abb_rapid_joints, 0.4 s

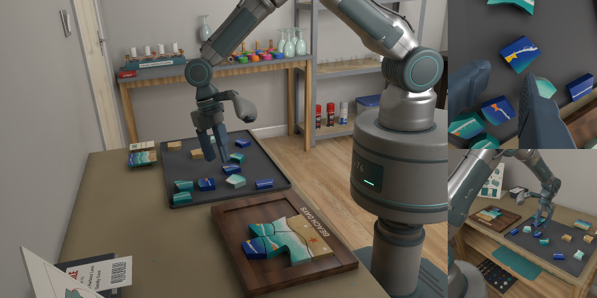R joints 10 42 90 10 58 -54, 593 -66 63, -15 18 -97, -59 77 23, 39. Torso joints 90. Base. Camera 856 877 515, -25 -88 -40, -95 30 -8
MoveAbsJ [10.4,42.2,90.1,10.1,58.1,-54.2], vmax, fine, tool0;
g_MoveTo 39.1;
Set_torso [89.9];
Set_base [0.0,0.0,0.0];

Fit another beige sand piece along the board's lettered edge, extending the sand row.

MoveAbsJ [18.2,50.2,74.5,-1.7,69.0,-91.7], vmax, fine, tool0;
